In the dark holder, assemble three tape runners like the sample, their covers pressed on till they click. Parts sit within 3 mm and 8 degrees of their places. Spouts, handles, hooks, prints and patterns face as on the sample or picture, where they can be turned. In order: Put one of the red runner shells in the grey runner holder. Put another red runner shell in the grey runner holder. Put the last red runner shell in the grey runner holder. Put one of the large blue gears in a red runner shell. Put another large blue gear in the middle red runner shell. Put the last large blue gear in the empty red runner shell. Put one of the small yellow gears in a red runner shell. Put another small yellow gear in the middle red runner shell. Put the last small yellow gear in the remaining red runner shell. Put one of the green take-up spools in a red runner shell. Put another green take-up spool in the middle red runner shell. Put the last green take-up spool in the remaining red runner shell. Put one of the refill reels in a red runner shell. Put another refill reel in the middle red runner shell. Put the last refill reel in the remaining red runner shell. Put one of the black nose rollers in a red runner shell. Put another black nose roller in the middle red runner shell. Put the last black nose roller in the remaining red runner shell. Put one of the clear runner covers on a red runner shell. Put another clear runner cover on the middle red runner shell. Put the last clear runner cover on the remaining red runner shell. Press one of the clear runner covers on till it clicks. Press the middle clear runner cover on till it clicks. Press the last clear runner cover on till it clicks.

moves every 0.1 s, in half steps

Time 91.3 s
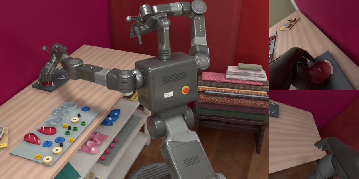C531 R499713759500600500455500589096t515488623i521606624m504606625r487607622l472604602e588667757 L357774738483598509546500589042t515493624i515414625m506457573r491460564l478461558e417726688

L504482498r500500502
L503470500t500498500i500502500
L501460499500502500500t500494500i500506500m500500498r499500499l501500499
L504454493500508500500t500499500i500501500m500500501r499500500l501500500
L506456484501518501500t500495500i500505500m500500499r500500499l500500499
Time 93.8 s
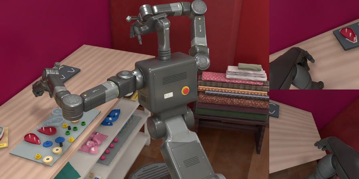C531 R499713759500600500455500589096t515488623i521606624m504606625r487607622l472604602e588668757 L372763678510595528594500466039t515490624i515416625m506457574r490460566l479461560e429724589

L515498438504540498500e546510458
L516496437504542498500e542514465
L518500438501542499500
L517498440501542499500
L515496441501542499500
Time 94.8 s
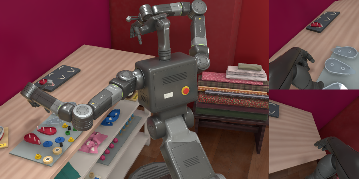C531 R499713759500600500455500589096t515488623i521606624m504606625r487607622l472604602e588668757 L380762645531593517548500412039t515490624i515416625m506457574r490460566l479461560e442731579

L517498442500542497500
L517498442500542497500
L515498441500540497500
L515500441501540496500
L517504442501542496500
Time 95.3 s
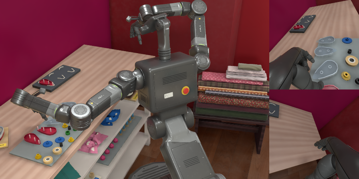C531 R499713759500600500455500589096t515488623i521606624m504606625r487607622l472604602e588668757 L384763630538592506514501401039t515490624i515416625m506457574r490460566l479461560e439732581

L517510442498542496500
L517514448498542496500e484482512
L515516457498540496500e484472512
L510516471499532499500e485470511
L506512484499522499500e485478511
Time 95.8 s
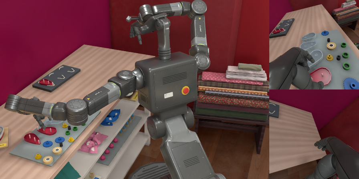C531 R499713759500600500455500589096t515488623i521606624m504606625r487607622l472604602e588667757 L387767618540591493482500402039t515490624i515416625m506457574r490460566l479461560e435727584

L504508493499512499500
hold
hold
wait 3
L499498504
hold
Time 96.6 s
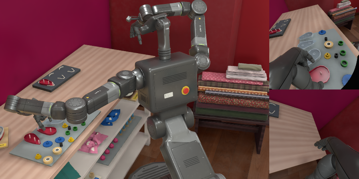C531 R499713759500600500455500589096t515488623i521606624m504606625r487607622l472604602e588667757 L387768617540591491478500402039t515490624i515416625m506457574r490460566l479461560e434726585

hold
hold
L503506503
L503514503
L501522501501502501500
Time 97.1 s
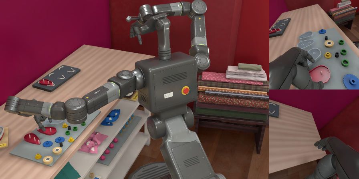C531 R499713759500600500455500589096t515488623i521606624m504606625r487607622l472604602e588667757 L387770618540591491478500402039t515490624i515416625m506457574r490460566l479461560e434726585

L501526501
L500526503
L501524501
L501516501
L501510501
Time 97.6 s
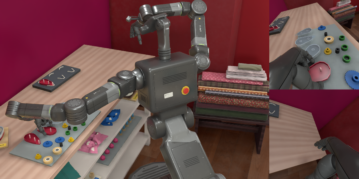C531 R499713759500600500455500589096t515488623i521606624m504606625r487607622l472604602e588667757 L387776618540591491477501403039t515490624i515416625m506457574r490460566l479461560e433727585

hold
hold
hold
Lt500495500i500505500
hold
Li500505500
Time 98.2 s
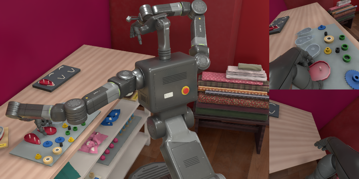C531 R499713759500600500455500589096t515488623i521606624m504606625r487607622l472604602e588667757 L387776618540591491477500403034t515487625i515420625m506457574r490460566l479461560e433727585

Lt500501500i500501500
Lt500496500i500504500m500500499r500500499l500500499
Lt500495500i500505500m500500497r500500497l500500497
L501492501t500493499i500506499l501500497
L501482501m500500497r500500497
L501470501i501506499m500500497r500500497l501499498
L502458504499496499500i501506500m500500497l500499498
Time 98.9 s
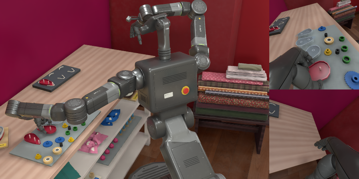C531 R499713759500600500455500589096t515488623i521606624m504606625r487607622l472604602e588667757 L387773618540591491477500403032t515486624i515422625m506456570r490460562l479461556e434726585

L499450513499488499500t500494500m500500497r500499498
L499450526500476500500
L497460540500466500500
L494474554500462500500r500499498l500500499
L492486566500460500500
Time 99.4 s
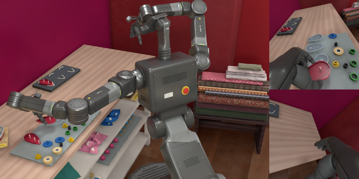C531 R499713759500600500455500589096t515488623i521606624m504606625r487607622l472604602e588667757 L386764626541591499499500400031t515485624i515422625m506456567r490459560l479460554e436725583

L493494571500460500500
L491498573501458501500
L493498574501458501500
L493498571500458500500
L493498571500458500500
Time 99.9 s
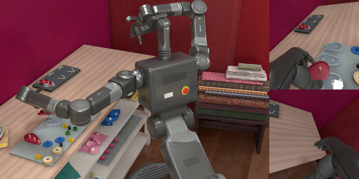C531 R499713759500600500455500589096t515488623i521606624m504606625r487607622l472604602e588667757 L384763644539591514534500406031t515485624i515422625m506456567r490458559l478460554e439725580

L493498571501460501500
L494498573500460503500
L494498573499460501500e500490500
L493498574500458500500
L493498574501458501500
